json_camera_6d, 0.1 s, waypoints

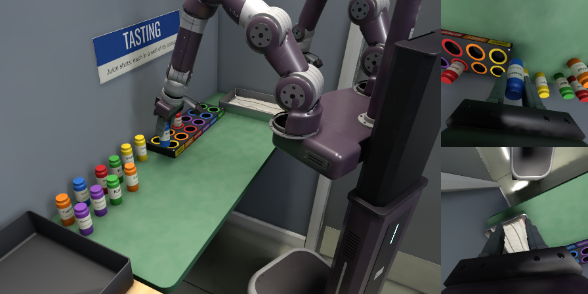R 287 -219 1377, -2 84 54, -67 39 -63, 44. L -187 -58 1169, -31 70 64, -46 48 -74, 34. Base. Camera 706, 2 -84 -54
{"right": {"position": [0.287, -0.219, 1.377], "rotation": [0.742, 0.373, -0.557, -0.671, 0.393, -0.629], "gripper": 0.044}, "left": {"position": [-0.187, -0.058, 1.169], "rotation": [0.830, 0.529, -0.176, -0.465, 0.481, -0.744], "gripper": 0.034}, "base": [0.000, 0.000, 0.000]}

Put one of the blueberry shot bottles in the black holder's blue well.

{"right": {"position": [0.287, -0.219, 1.377], "rotation": [0.742, 0.374, -0.557, -0.671, 0.393, -0.629], "gripper": 0.044}, "left": {"position": [-0.156, -0.090, 1.222], "rotation": [0.831, 0.529, -0.173, -0.461, 0.480, -0.746], "gripper": 0.031}, "base": [0.000, 0.000, 0.000]}
